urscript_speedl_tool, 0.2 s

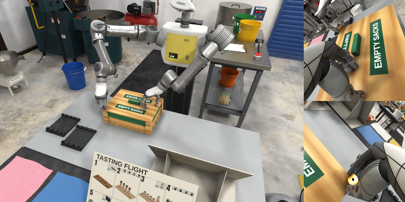R -276 785 987, 0 100 -1, -1 -1 -100, 19, tips 15 31 134, 26 66 136, 7 66 136, -11 47 60. L 11 789 1016, -1 100 0, 99 1 12, 50, tips 13 -17 134, 25 -84 135, 7 -83 135, -11 -84 131. Base. Camera 918, 1 60 80, 100 -2 0

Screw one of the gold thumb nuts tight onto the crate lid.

speedl(in_tool([0.002, 0.004, -0.001, -0.03, -0.03, 0.42]), a=5) # right
rq_move(245) # right
set_thumb([-0.005, -0.004, -0.001]) # right
set_index([0.000, 0.000, 0.000]) # right
set_middle([0.000, 0.000, 0.000]) # right
set_ring([0.000, 0.000, 0.000]) # right
speedl(in_tool([0.000, 0.000, 0.000, 0.00, 0.00, 0.00]), a=5) # left
rq_move(135) # left
set_thumb([0.000, 0.000, 0.000]) # left
set_index([0.000, 0.000, 0.000]) # left
set_middle([0.000, 0.000, 0.000]) # left
set_ring([0.000, 0.000, 0.000]) # left
set_base([0.000, 0.000, 0.00])
